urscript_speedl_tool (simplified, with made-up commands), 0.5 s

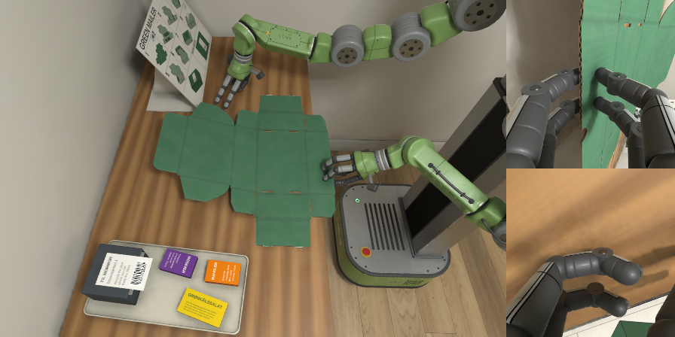R -61 867 915, -17 98 0, -51 -9 -86, 63, tips 18 25 95, 18 104 128, -18 103 128, -18 22 98. L 229 865 546, -85 52 2, -52 -85 1, 3, tips 18 11 146, 18 -7 147, -18 -8 147, -18 11 146. Base. Camera 867, 0 83 55, 100 0 0

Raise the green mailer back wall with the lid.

right: speedl(in_tool([0.002, 0.004, 0.015, 0.00, 0.00, 0.00]), a=5)
right: rq_move(126)
right: set_thumb([0.000, 0.000, 0.000])
right: set_index([0.000, 0.000, 0.000])
right: set_middle([0.000, 0.000, 0.000])
right: set_ring([0.000, 0.000, 0.000])
left: speedl(in_tool([-0.005, -0.009, -0.064, 0.04, 0.00, 0.00]), a=5)
left: rq_move(234)
left: set_thumb([0.000, 0.011, 0.000])
left: set_index([0.000, -0.010, -0.001])
left: set_middle([0.000, -0.010, -0.001])
left: set_ring([0.000, 0.009, -0.001])
set_base([0.000, 0.000, 0.000])
